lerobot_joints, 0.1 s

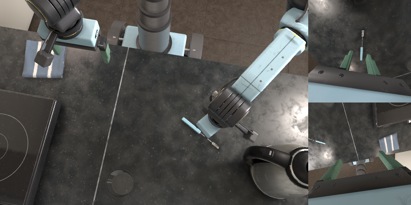R joints 116 21 -96 79 -67 98 -121, 477 -92 301, 0 0 -100, 0 -100 0, 110. L joints 104 35 -115 73 -74 78 -98, 551 263 114, -1 0 -100, 75 -66 -1, 40. Torso joints 274. Camera 748 129 916, -28 -5 -96, -18 98 0
{"right_j1.pos": 116.1, "right_j2.pos": 21.1, "right_j3.pos": -96.1, "right_j4.pos": 79.3, "right_j5.pos": -66.8, "right_j6.pos": 97.9, "right_j7.pos": -121.4, "right_grip.pos": 100, "left_j1.pos": 103.9, "left_j2.pos": 35.1, "left_j3.pos": -114.9, "left_j4.pos": 73.0, "left_j5.pos": -73.6, "left_j6.pos": 78.2, "left_j7.pos": -97.8, "left_grip.pos": 36, "t1.pos": 274.1}

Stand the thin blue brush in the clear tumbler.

{"right_j1.pos": 116.1, "right_j2.pos": 21.1, "right_j3.pos": -96.0, "right_j4.pos": 79.3, "right_j5.pos": -66.7, "right_j6.pos": 97.9, "right_j7.pos": -121.4, "right_grip.pos": 100, "left_j1.pos": 100.5, "left_j2.pos": 33.4, "left_j3.pos": -115.5, "left_j4.pos": 70.1, "left_j5.pos": -74.6, "left_j6.pos": 75.0, "left_j7.pos": -91.3, "left_grip.pos": 36, "t1.pos": 274.1}
